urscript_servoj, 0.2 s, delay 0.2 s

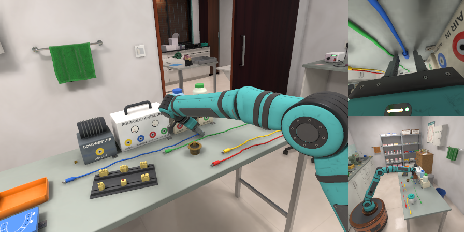R joints -25 27 77 -39 85 107, 880 219 18, 17 -62 -77, 97 25 0, 38. Camera 37 513 496, 90 -19 -39, -24 -97 -8
servoj([-0.4280, 0.4774, 1.3432, -0.6880, 1.4802, 1.8671])
rq_move(168)

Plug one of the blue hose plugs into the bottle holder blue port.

servoj([-0.4278, 0.4780, 1.3419, -0.6884, 1.4814, 1.8658])
rq_move(255)
